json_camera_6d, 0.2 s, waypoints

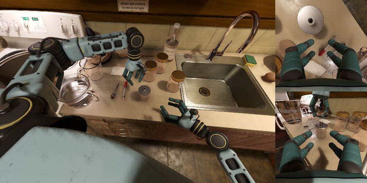R 141 70 518, -67 -50 55, 73 -57 38, 44, tips 18 -30 131, 19 30 131, -19 30 131, -19 -30 131. L -20 -64 596, -3 69 72, -82 40 -42, 34, tips 19 25 131, 19 -25 131, -19 -25 131, -19 25 131. Base. Head 27 56. Camera 577, 0 -55 -83
{"right": {"position": [0.141, 0.070, 0.518], "rotation": [-0.122, -0.651, -0.749, 0.732, -0.569, 0.376], "gripper": 0.044, "thumb": [0.018, -0.030, 0.131], "index": [0.019, 0.030, 0.131], "middle": [-0.019, 0.030, 0.131], "ring": [-0.019, -0.030, 0.131]}, "left": {"position": [-0.020, -0.064, 0.596], "rotation": [0.577, 0.602, -0.553, -0.817, 0.400, -0.416], "gripper": 0.034, "thumb": [0.019, 0.025, 0.131], "index": [0.019, -0.025, 0.131], "middle": [-0.019, -0.025, 0.131], "ring": [-0.019, 0.025, 0.131]}, "base": [0.000, 0.000, 0.000], "head": [0.466, 0.983]}

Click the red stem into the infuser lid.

{"right": {"position": [0.141, 0.070, 0.518], "rotation": [-0.121, -0.651, -0.749, 0.732, -0.569, 0.376], "gripper": 0.044, "thumb": [0.019, -0.030, 0.132], "index": [0.019, 0.030, 0.132], "middle": [-0.019, 0.030, 0.132], "ring": [-0.019, -0.030, 0.131]}, "left": {"position": [-0.027, -0.067, 0.604], "rotation": [0.824, 0.415, -0.385, -0.566, 0.574, -0.592], "gripper": 0.034, "thumb": [0.019, 0.025, 0.132], "index": [0.019, -0.025, 0.131], "middle": [-0.019, -0.025, 0.131], "ring": [-0.019, 0.025, 0.131]}, "base": [0.000, 0.000, 0.000], "head": [0.466, 0.983]}
